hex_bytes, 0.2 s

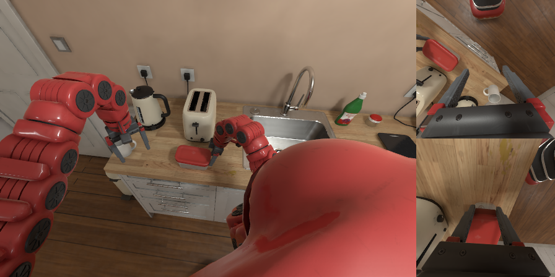R 18 712 484, -25 97 3, -13 0 -99, 49. L -253 497 365, 0 100 0, -79 0 -61, 80. Camera 772, 0 76 65, 100 0 0

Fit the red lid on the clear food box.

7EC7FA80A7FA87E7F98358008028008008007FF000
